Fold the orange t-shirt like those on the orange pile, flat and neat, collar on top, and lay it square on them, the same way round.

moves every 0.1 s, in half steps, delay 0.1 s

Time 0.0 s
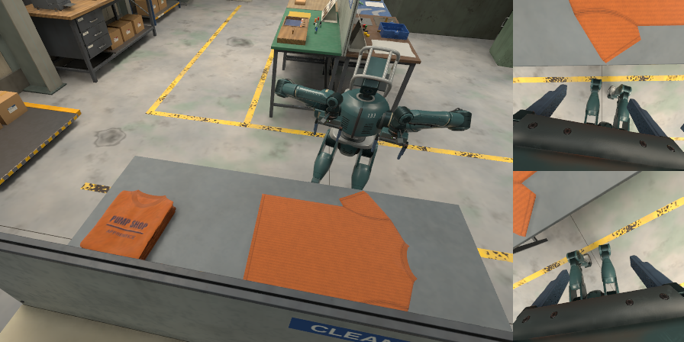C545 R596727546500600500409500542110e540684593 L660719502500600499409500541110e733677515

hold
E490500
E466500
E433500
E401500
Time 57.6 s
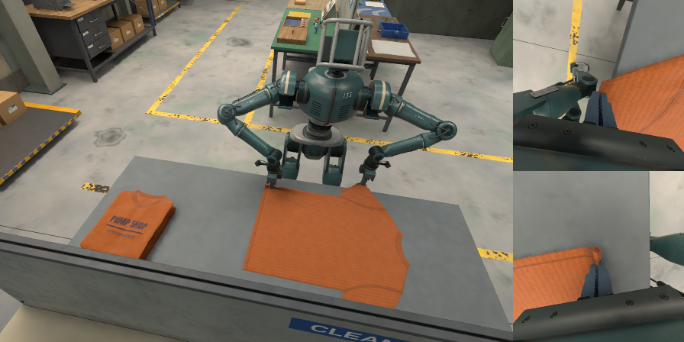C545 R527775503500600501519499598002e470687536 L651775511500600501481500402003e718687515

B441501500
B445501500
B452501500
B463501500
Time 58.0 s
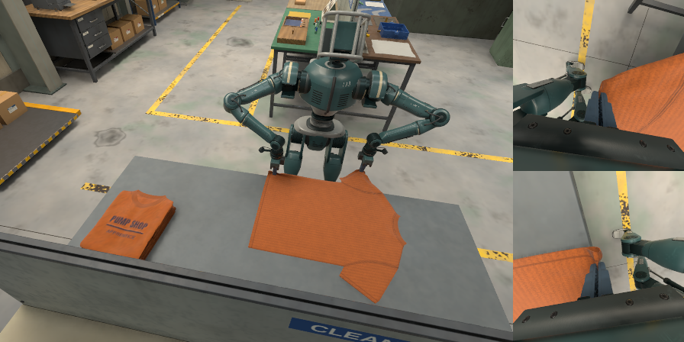C545 R531775527500600501519499598002e474687561 L656774536500600500481500402003e723687540

B476500500
B489500500
hold
hold
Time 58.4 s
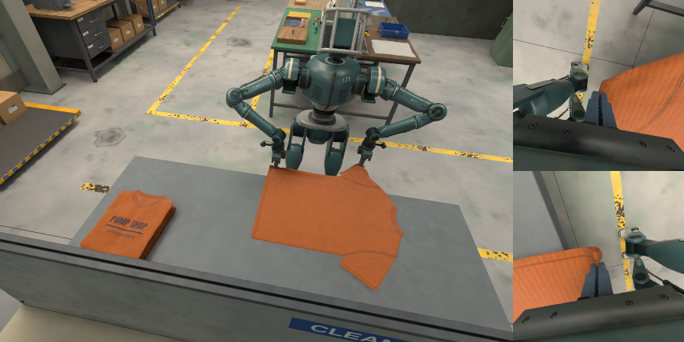C545 R533775534500600501519499598002e476687567 L657774542500600500481500402003e724687546

hold
hold
hold
hold
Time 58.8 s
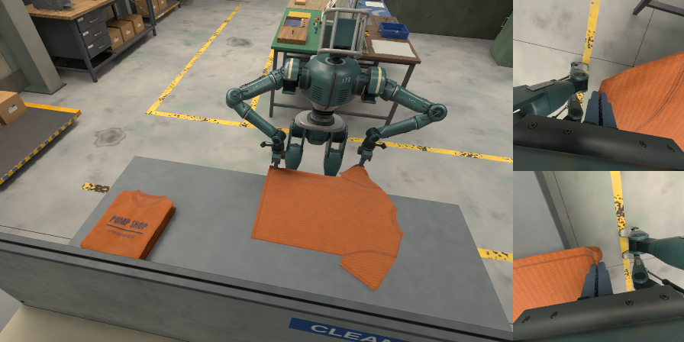C545 R532775533500600501519499598002e475687567 L657774542500600500481500402003e724687546

R499496496 L499488492
R499490492 L497476482
R498488490 L496472478
R498488490498500500500 L496470476
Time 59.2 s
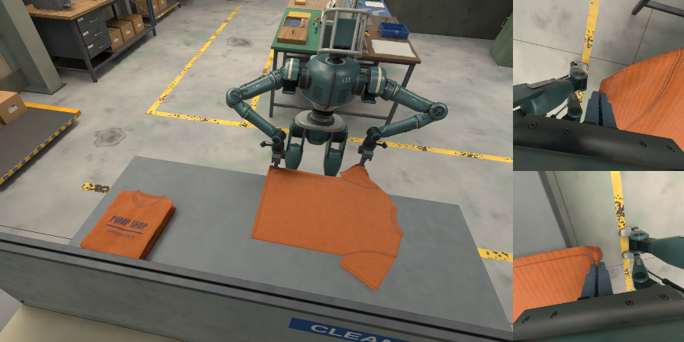C545 R532774532500600501519499598002e475686567 L656770539500600500481500402003e725685546

R498488490 L496468474
R498488488 L495468472
R498486488 L495466470
R498486488 L495464468
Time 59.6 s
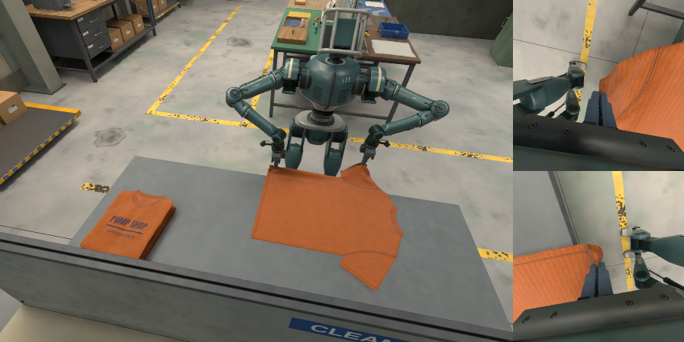C545 R532771530500600500519500598002e475685567 L655763533500600501481500402003e725683545

R498486486 L494462465
R497488484 L492462463498500500500
R497488484 L491462461
R498486486 L493462459
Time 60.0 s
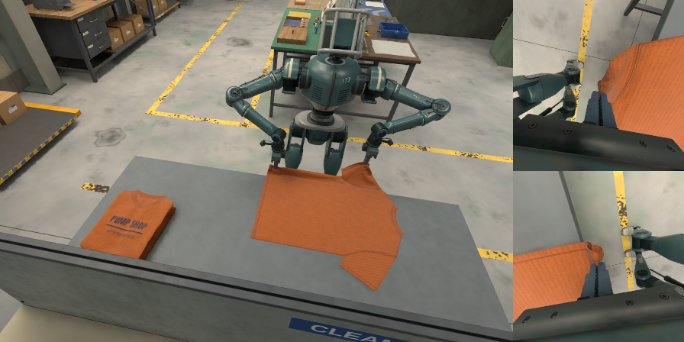C545 R531768527500600500519500598002e475684566 L654754525500600500481500402003e724680543

R497486484 L493462459
R497486484 L492462457
R495488485 L490460457
R495488483 L490462457
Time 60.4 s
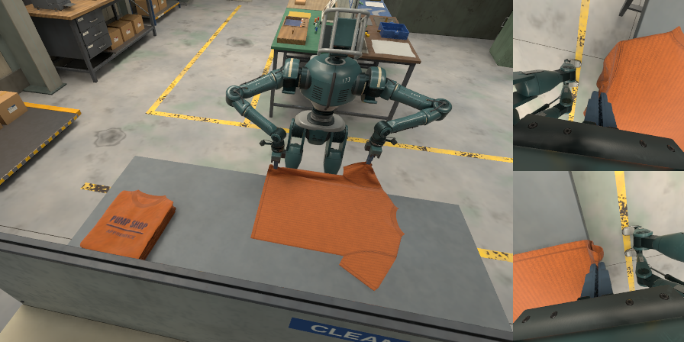C545 R531765523500600500519500598002e476682565 L652745515500600500481500402003e722678539

R497488482 L492464455
R497488482 L492466453e486482476
R497488482 L492470455e481484475
R497490482 L490470455
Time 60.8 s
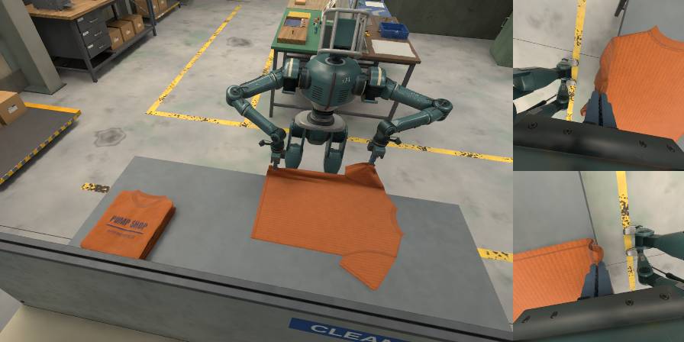C545 R530762519500600500519500598002e476681564 L650738505500600500481500402003e719675534

R497492482 L490472457
R497492482 L492476455
R497492482 L492482455
R497494484 L493488459
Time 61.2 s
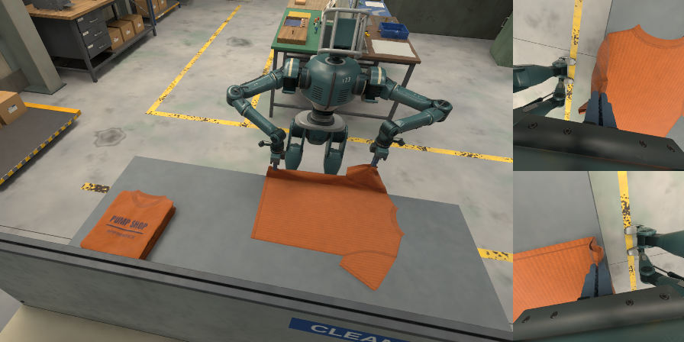C545 R529760515500600500519500598002e477680562 L648732495500600500481500402003e715674529

R498498486502500500500 L493498463
R498502486504500499500 L492508465
R496506487504500499500 L494516467
R498508490506500499500 L495522468
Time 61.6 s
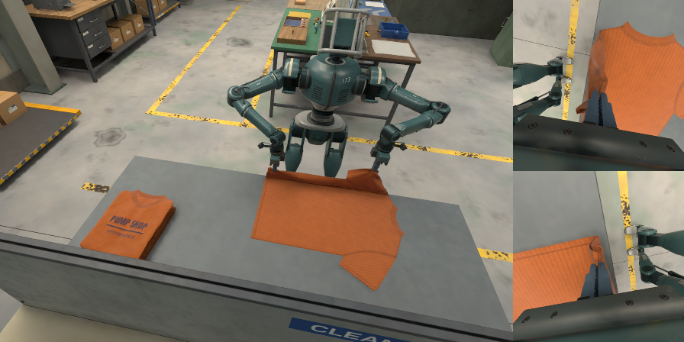C545 R529760512500600503519497598002e478681560 L647733487500600500481500402003e711675525

R498510490506500499500 L493528471
R498510490506500499500 L493530471
R498510488506500499500 L495530468
R498510488506500499500 L495530468
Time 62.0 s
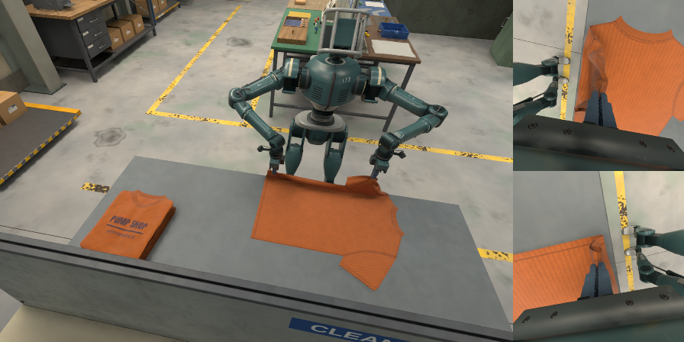C545 R528763510501600507519492598002e480682557 L645740480500600500481500402003e707678522

R496510490506500499500 L495530468
R498510490506500499500 L495530468
R498512488508500499500 L492532467
R498512488508500499500 L494534467
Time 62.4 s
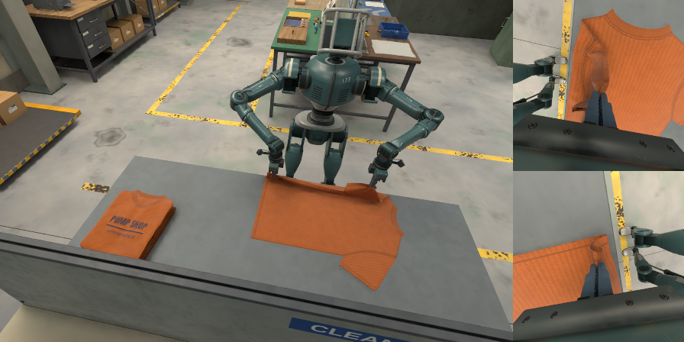C545 R528765508502599513519487597002e483683554 L644747473500600500481500402003e702681518

R498510488508500499500 L494536467
R498510488508500499500 L492534467
R498512490506500499500 L492534467
R498510490506500499500 L495534468
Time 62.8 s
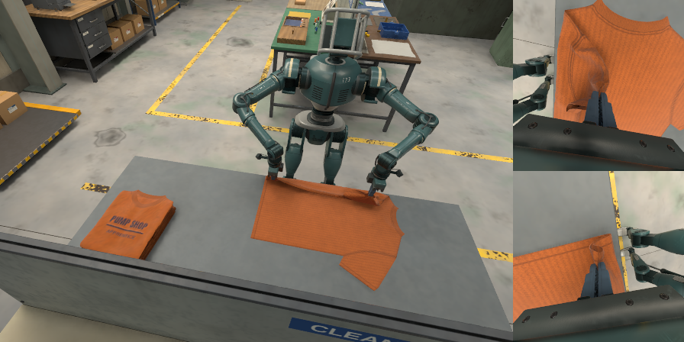C545 R527767505503598518518481597002e485685551 L642755465500600500481500402003e696684515

R498508490508500499500 L495530470
R498508490508500499500 L495530470
R499510492506500499500 L495530472
R499510492506500499500 L495528472
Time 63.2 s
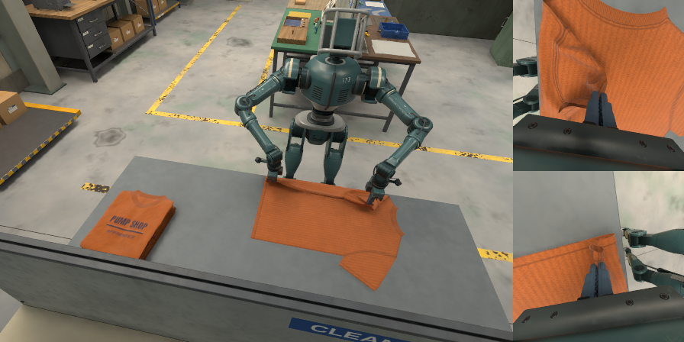C545 R527769503505597524518476595002e488687548 L641761459500600500481500402003e690688512

R499508492506500499500 L495526472
R499508492506500499500 L493528473
R497508492508500499500 L493526473
R499508492508500499500 L496524476
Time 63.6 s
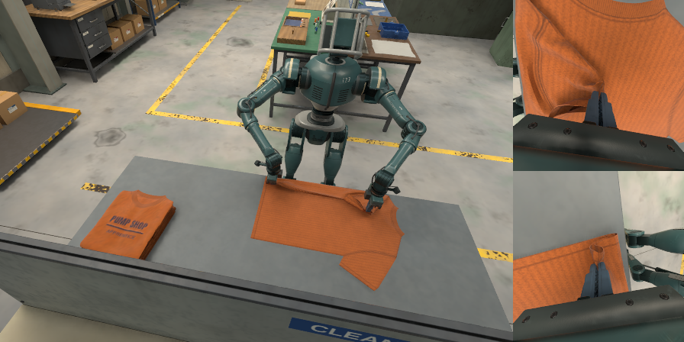C545 R527771501506596529518471594002e492689546 L640768453500600500481500402003e683691510

L498514486
hold
hold
hold
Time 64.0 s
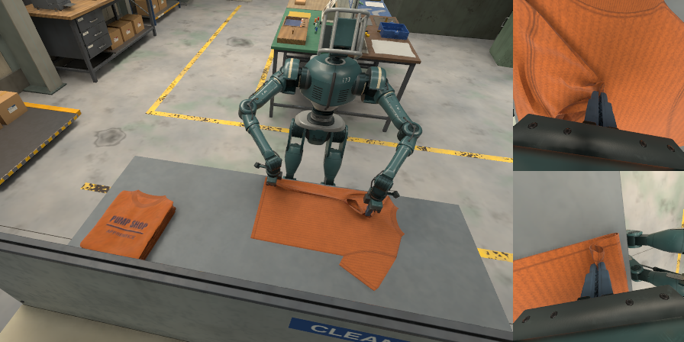C545 R527772501506595530518469593002e493689545 L640769451500600500481500402003e680692510

hold
hold
R498500500
R498500498
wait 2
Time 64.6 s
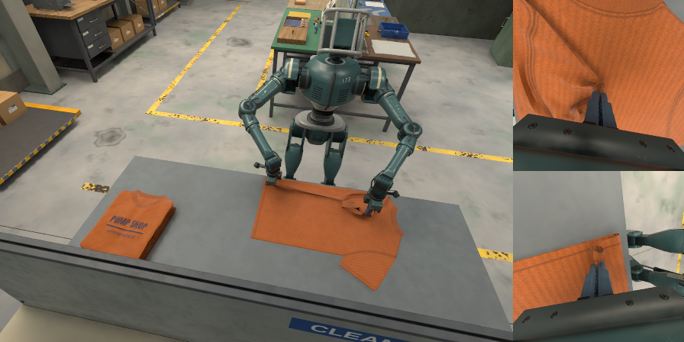C545 R526772500506595530518469593002e493689545 L640769451500600500481500402003e681692510

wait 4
R500502498502500500500 L499506494
R499504496504500499500 L498510486
R499506496506500501500 L495510485
R499506496 L498510486
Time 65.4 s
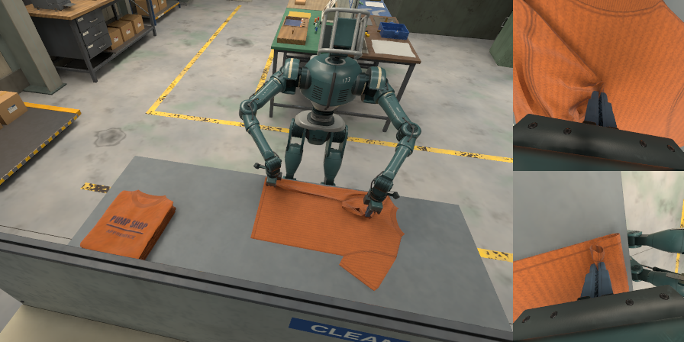C545 R526772500506595532518467593002e494690543 L639771449500600500481500402003e677693509

R501506496504500499500 L498510486
R499504496506500499500 L497510484
R499504496 L495510485
R499504496504500499500 L498510486
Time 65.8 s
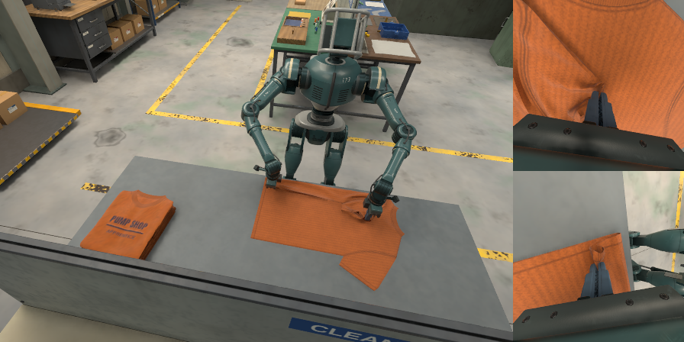C545 R526774499506593536518464592002e497692542 L639773446500600500481500402003e672695508

R500502498 L499506492
hold
hold
hold
hold
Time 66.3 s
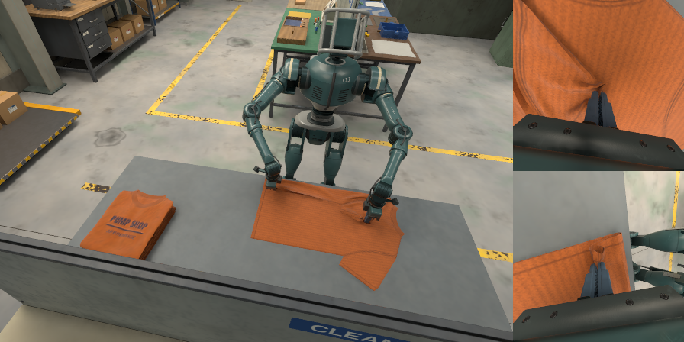C545 R526774499507593537518462591002e498692541 L638774445500600500481500402003e670695508

R500500500500500500533 L500500500500498500533
hold
hold
hold
hold
